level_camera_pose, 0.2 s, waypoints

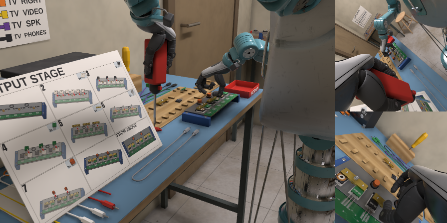R 147 398 1137, -5 100 3, -85 -6 53, 12, tips 18 28 106, 18 66 108, 6 44 74. L -25 205 800, -15 99 9, -51 0 -86, 34, tips 5 -15 123, 25 -61 125, 5 -67 126. Base. Camera 453, 0 37 93, 100 1 0
R537600534495600503415494553012t500500500i500500500m500500500 L494551450485599509449500414034t500500500i500500500m500500500 B500500500

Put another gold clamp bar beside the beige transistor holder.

R539601533495600503415495553012i500500501 L494551450485599509449500414020t510459488i494524489m500518493
